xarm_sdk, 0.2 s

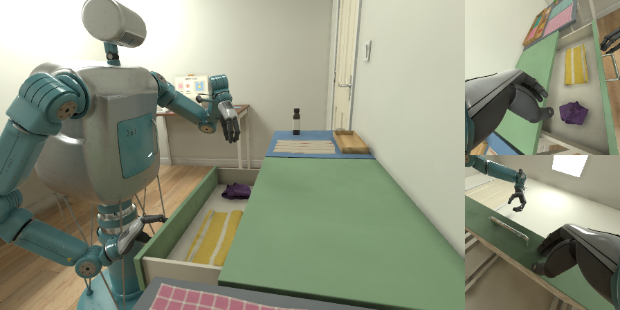R 314 -160 691, 84 45 -31, 27 15 95, 25, tips 15 26 124, 21 67 125, 5 66 124. L 441 144 902, 0 0 -100, -64 76 0, 25, tips 15 -27 124, 21 -67 125, 4 -67 125. Base. Camera 685 -750 1132, -24 92 -30, 97 24 -6
right.set_servo_cartesian([313.5, -160.2, 691.5, 107.8, 0.1, 118.2])
right.set_gripper_position(224)
right.move_thumb(14.9, 26.2, 124.2)
right.move_index(21.2, 67.1, 125.4)
right.move_middle(4.7, 65.9, 124.4)
left.set_servo_cartesian([440.6, 144.3, 902.0, -179.9, 0.0, -139.9])
left.set_gripper_position(223)
left.move_thumb(15.3, -26.8, 123.8)
left.move_index(21.0, -67.0, 125.4)
left.move_middle(4.0, -67.0, 124.9)
base.move(0.0, 0.0, 0.0)

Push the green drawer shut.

right.set_servo_cartesian([337.0, -161.0, 691.5, 107.8, 0.3, 118.1])
right.set_gripper_position(234)
right.move_thumb(15.2, 26.8, 124.2)
right.move_middle(3.7, 67.9, 125.4)
left.move_thumb(15.4, -26.6, 123.9)
left.move_index(21.0, -67.1, 125.4)
left.move_middle(4.1, -67.0, 124.9)
base.move(0.1, -0.1, 0.0)
